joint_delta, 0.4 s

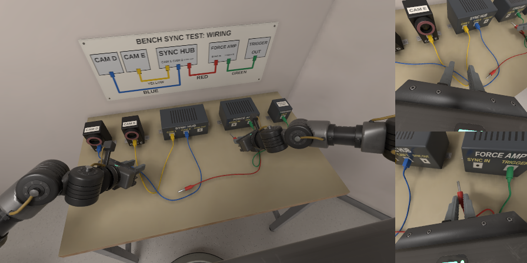R joints 56 53 -93 102 -17 -32 -92, 569 -285 63, 60 25 -76, 38 -93 0, 13. L joints 31 36 -48 126 -57 -55 -90, 480 122 148, 58 -41 -71, -58 -82 0, 32. Torso joints 815. Base. Camera 125 -16 725, 62 -13 -78, -20 -98 0

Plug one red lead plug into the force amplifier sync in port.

R486465529492461355652487 L498500501499503500496500
